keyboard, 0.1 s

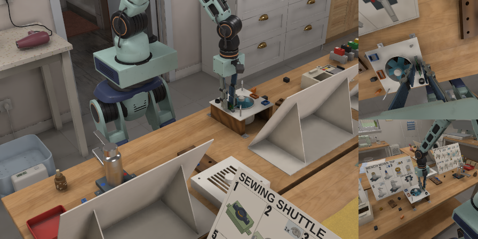R 137 818 1387, 0 100 0, -81 0 -59, 23. Base. Camera 921, -3 54 84, 100 5 0

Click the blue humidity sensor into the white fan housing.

> a1 r7
